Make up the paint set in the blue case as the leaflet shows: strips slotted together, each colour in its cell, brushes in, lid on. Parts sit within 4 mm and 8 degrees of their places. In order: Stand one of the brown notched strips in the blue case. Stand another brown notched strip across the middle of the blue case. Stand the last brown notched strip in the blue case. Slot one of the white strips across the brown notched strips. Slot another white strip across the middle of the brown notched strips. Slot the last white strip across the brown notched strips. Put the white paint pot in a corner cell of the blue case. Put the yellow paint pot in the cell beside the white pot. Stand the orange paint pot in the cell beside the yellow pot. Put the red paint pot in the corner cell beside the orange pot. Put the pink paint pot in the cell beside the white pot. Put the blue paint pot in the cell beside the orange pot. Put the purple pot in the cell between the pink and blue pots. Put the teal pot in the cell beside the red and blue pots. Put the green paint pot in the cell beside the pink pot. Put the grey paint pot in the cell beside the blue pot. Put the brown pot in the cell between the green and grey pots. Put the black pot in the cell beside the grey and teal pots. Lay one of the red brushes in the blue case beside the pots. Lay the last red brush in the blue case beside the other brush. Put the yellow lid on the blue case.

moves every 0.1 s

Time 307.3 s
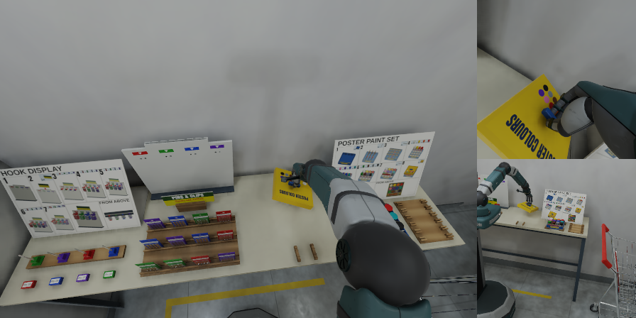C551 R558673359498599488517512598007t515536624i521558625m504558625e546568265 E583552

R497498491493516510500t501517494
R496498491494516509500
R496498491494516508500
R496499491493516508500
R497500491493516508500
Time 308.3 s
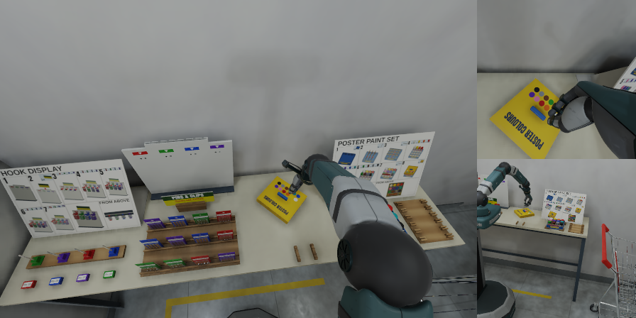C551 R554673351465591478555539574000t515541624i521554625m504552625e546567265 E583552

Rt500502500i500496500
R500499500500501500500t501500500i500498500m500502500
R500497500500504501500t500488501i501510502m500513501
R499495499499507502500t501475502i501526502m500527502
R499496499498511503500t500467500i500534500m500528500
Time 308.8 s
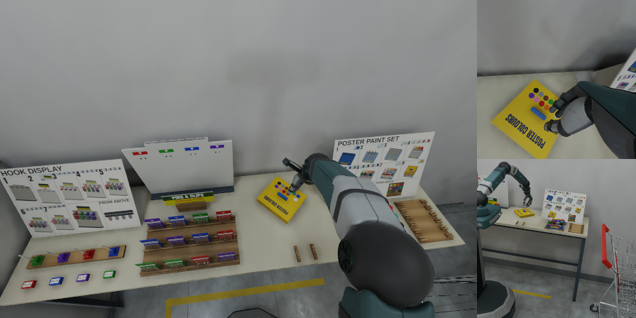C551 R553671351461590480559541570031t515525626i522570628m504571627e546567264 E583552

R498497500498515504500t500474499
R498499500498517505500t500485498i499513498m500514498
R498499499498517505500
R498500499498517504500
R498500499498518504500
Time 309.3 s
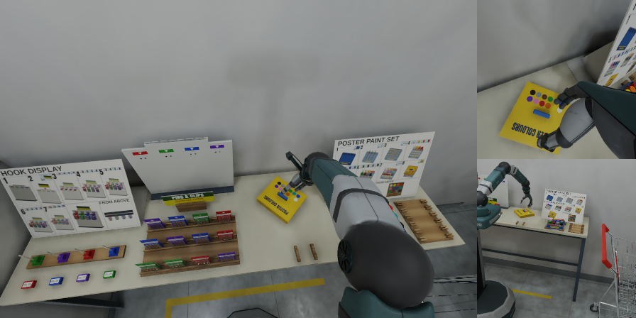C551 R552671352449586491573548548070t515505624i521589626m504589625e546567264 E583552

R497501499498518504500
R497501499498518504500
R497501499498518504500
R498501499497517504500
R497501499497517504500
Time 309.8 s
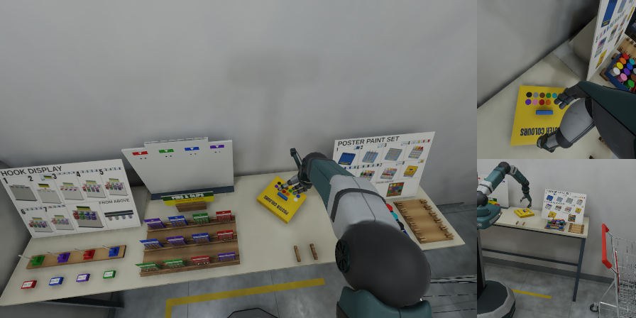C551 R550671352443582505581555521070t515504624i521589626m504589625e545567265 E583552

R497501499498518503500
R497502499498518503500
R497502499498518503500
R497502500497518503500
R496502499497518503500
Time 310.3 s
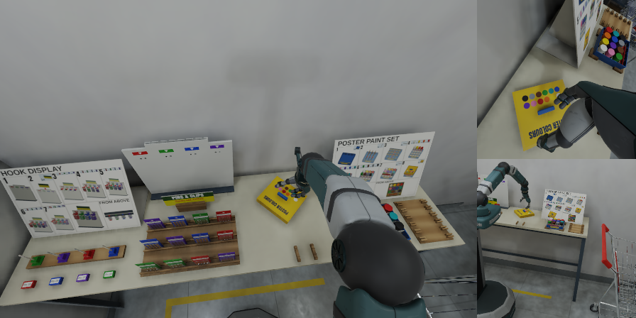C551 R548672352442579521579560492070t515504624i521589626m504589625e544567265 E583552

R496503499497518502500
R496503499497518502500
R496504499497518502500
R496504499498518502500
R496505499498517501500
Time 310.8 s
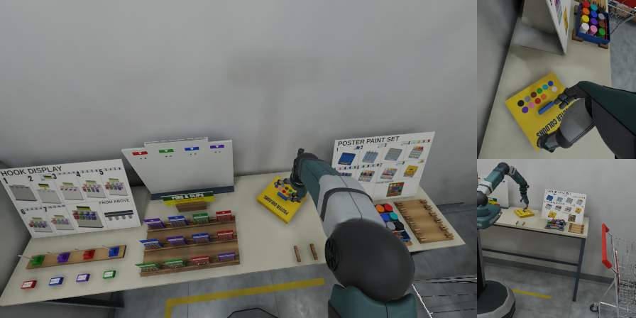C551 R546674352448578535570562464070t515504624i521589626m504589625e543569266 E583552

R496506499497517501500
R496508500497518501500
R496509500497518501500
R496510499497517501500
R496511499498515500500
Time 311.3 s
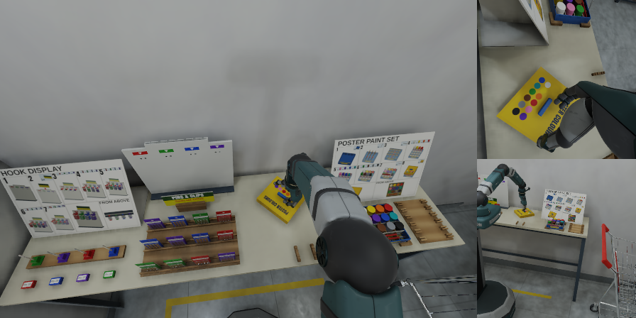C551 R545679353460579545554561442070t515504624i521589626m504589625e541572268 E583552

R497511500499512500500
R498509500499508500500
hold
hold
hold
Rt513511500i500490500m500490500
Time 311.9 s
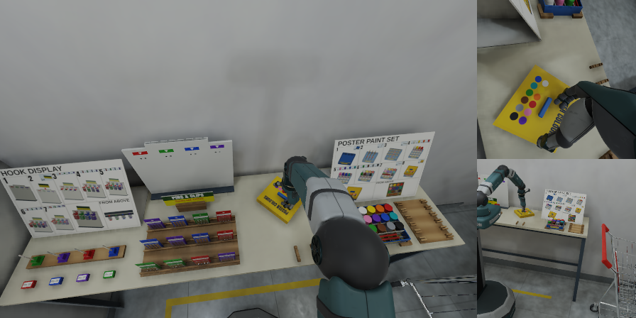C551 R544682353464580548548560436070t515504624i521589626m504589625e540574269 E583552

Rt516522501i501486501m500489502
Rt514525499i502484500m500485498
Rt511524497i501483498m500483496
Rt509525494i500483497m501483495
Rt507521494i499485496m501484493
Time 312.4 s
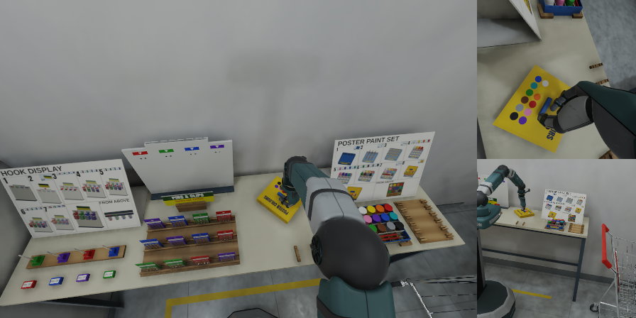C551 R544682353464580548548560436013t536538622i523565624m504566622e540574269 E583552

Rt506513495i499487496m501485492
Rt505506497i498488496m500486491
Rt505502498i499489496m500487490
Rt504501499i499491497m500488490
Rt504500499m500489489
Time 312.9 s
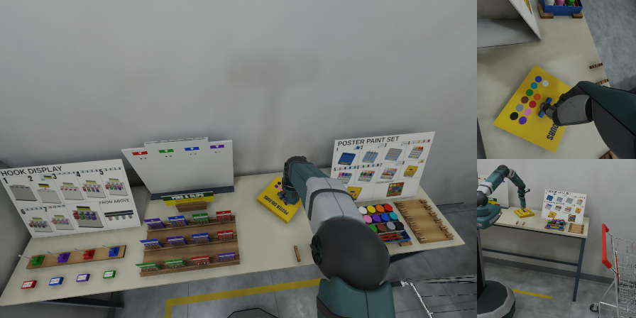C551 R544682353464580548548560436000t545551617i521545618m505543607e540574269 E583552

Rt504500499m500490488
Rt498502500m501494491
Rt503502498m501492487
Rt504502498m500493487
Rt503501498m500496489
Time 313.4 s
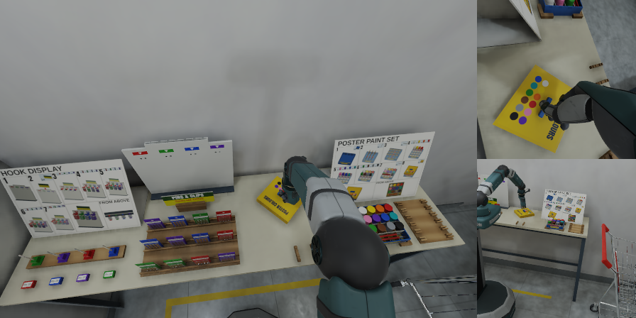C551 R544682353464580548548560436000t549552615i520543618m506529588e540574269 E583552

Rm500499492
Rm500501494
Rm500502495
Rm500502495
Rm500502495
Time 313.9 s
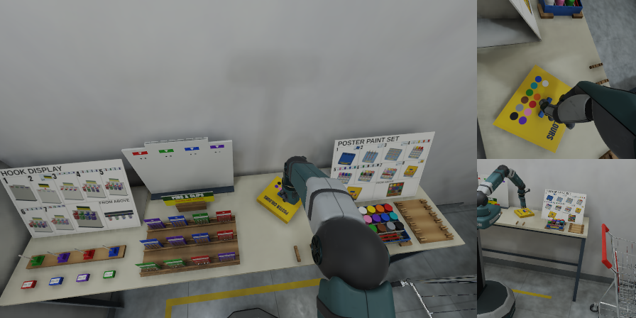C551 R544682353464580548548560436000t550553614i520543618m506530577e540574269 E583552

Rm500503495
Rm500503496
Rm500503496
Rm500503496
Rt494500502m500503496
Rt500500501m500503496
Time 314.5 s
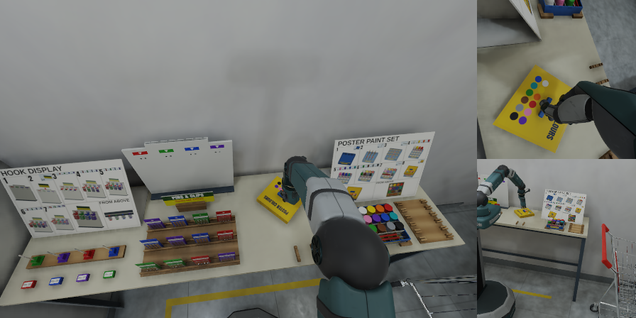C551 R544682353464580548548560436000t547553615i520543618m505536567e540574269 E583552

Rt500500501m500504497
Rt500499500m500503497
Rt499500500
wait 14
R500505500
R500510500
R500513500
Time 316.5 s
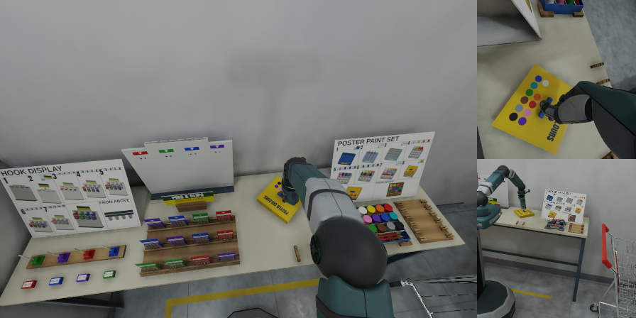C551 R544684353464580548548560436000t547553615i520543618m505540564e540576270 E583552

R500511500
hold
hold
R500500500
hold
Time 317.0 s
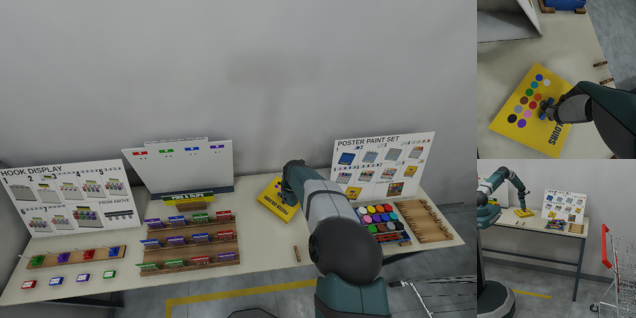C551 R544687353464580548548560436000t547553615i520543618m505540564e540578271 E583552

Rt494498502
Rt501490504
Rt501490504
Rt501493502
Rt501497501
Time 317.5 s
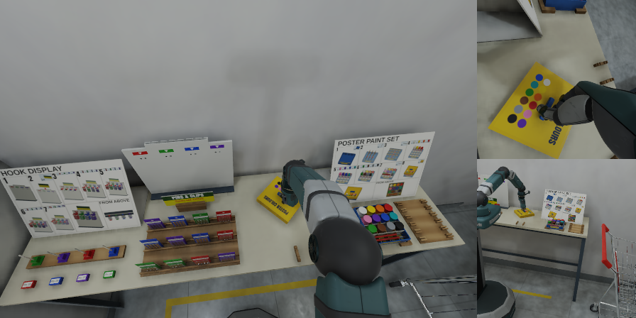C551 R544687353464580548548560436000t546544620i520543618m505540564e540578271 E583552

Rt502498500
hold
Rt504499499
Rt505499499
Rt505500499
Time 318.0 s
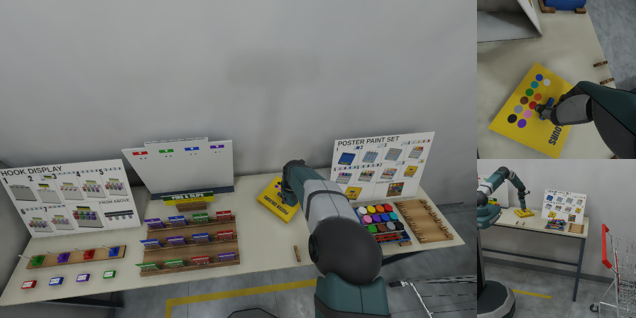C551 R544687353464580548548560436000t551542619i520543618m505540564e540578271 E583552

Rt505500498
Rt505501498
Rt504500498
R500500499t500501499
R500505499t500501499
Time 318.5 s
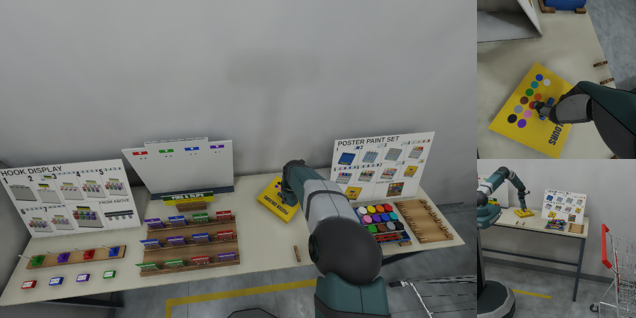C551 R544687353464580548548560436000t557542616i520543618m505540564e540578271 E583552

R500511500t500502499
R500513500
R500510500
R500505499
hold
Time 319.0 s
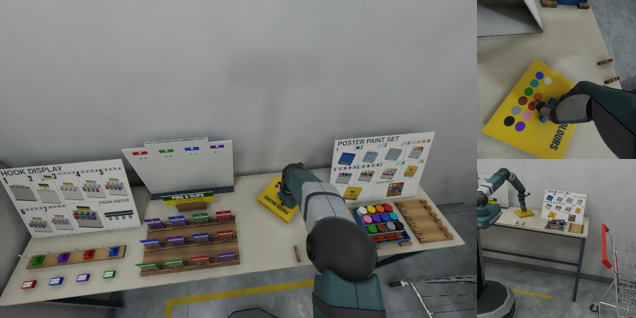C551 R544692353464580548548560436000t557544615i520543617m505540564e540581272 E583552

hold
R500500500
Rt491508500
Rt491509500
Rt491508500
Rt491505500
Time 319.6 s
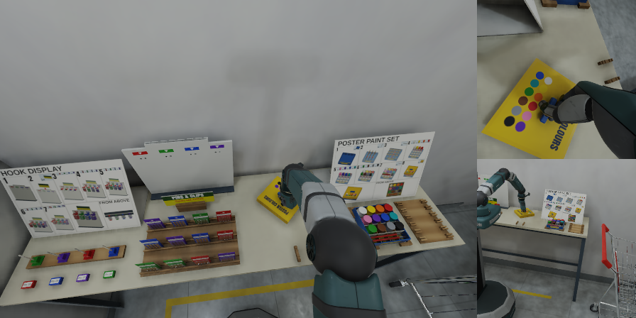C551 R544692353464580548548560436000t548551616i520543618m505540564e540581272 E583552

Rt491504501
Rt491503501i500501501
Rt491502501
Rt492500502
Rt493498502
Rt494497502
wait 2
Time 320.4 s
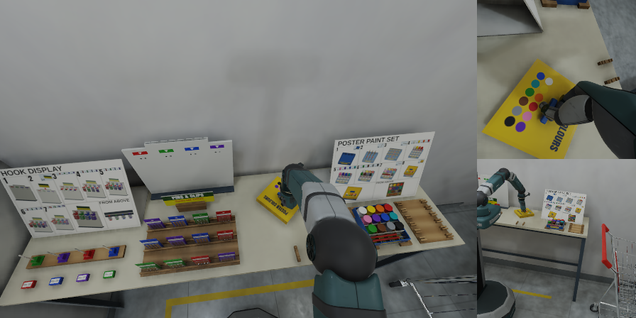C551 R544692353464580548548560436000t546550616i520543618m505540564e540581272 E583552

hold
R500494500
R500486500
R500479500
R500476500
R500479500t494508499
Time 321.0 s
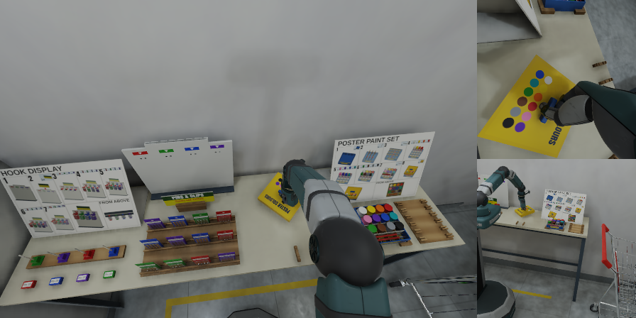C551 R544685353464580548548560436000t545549617i520545619m505540564e540576270 E583552

R500484500t494510498
Rt494511497
R500497500t493507499i500498499
Rt493503500
Rt493497503
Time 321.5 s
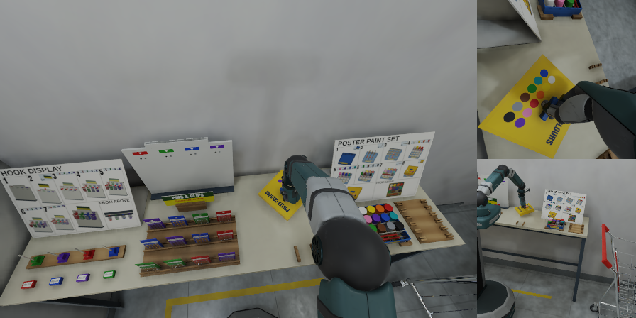C551 R544681353464580548548560436000t545555615i520547620m505540564e540574269 E583552

R500497499
R500489499500499500500
R500479498500496500500
R500472495500491500500
R500472493501486500500
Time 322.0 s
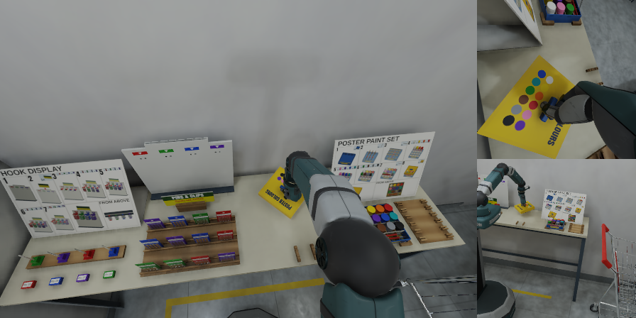C551 R544674352461580546552560439000t545552617i520546620m505540564e540569267 E583552

R500477492501482500500
R499483492501481500500
R499488492501480500500
R499491491501480500500
R499493491501481500500
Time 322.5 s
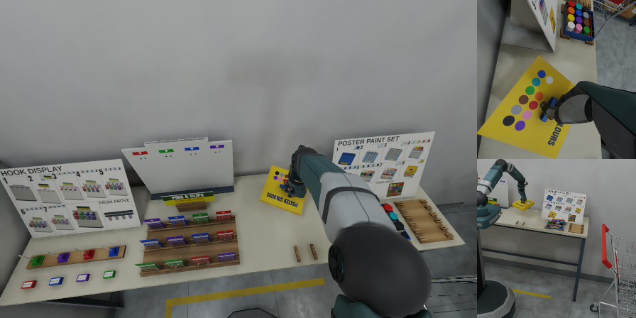C551 R543665347448579532569561461000t545552617i520546620m505540564e541562262 E583552

R499495492501481499500
R499496493501481499500
R499497494501481499500
R498498495501481499500
R498498495501481499500
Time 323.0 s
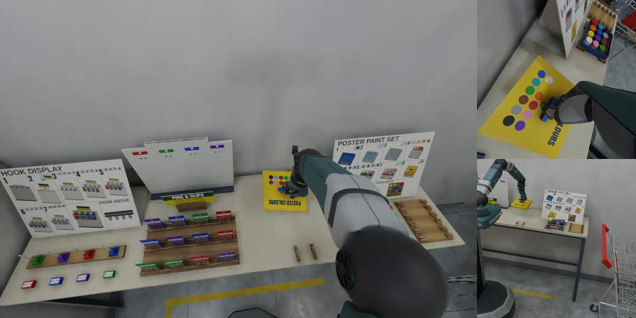C551 R542664343441580514579560488000t545552617i520546620m505540564e541559260 E583552

R497499495501481499500
R497499496501481499500
R497500496501481499500
R497500496501481499500
R497500496501480499500
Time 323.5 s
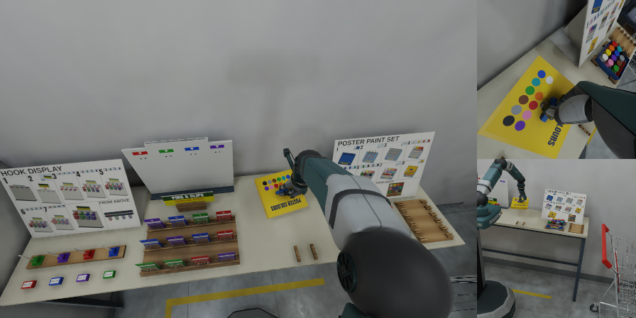C551 R540664340441581495579559516000t545552617i520546620m505540564e541558259 E583552

R497500497501481499500
R497500497501481499500
R497500497501481499500
R497500497501481499500
R496500497501481499500
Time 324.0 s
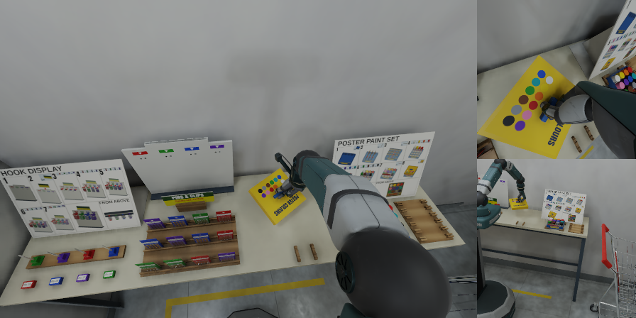C551 R539664338448582476570557543000t545552617i520546620m505540564e540558259 E583552

R496500497501481499500
R496500497501481499500
R496501497501481498500
R496501497501481498500
R496501496501481498500
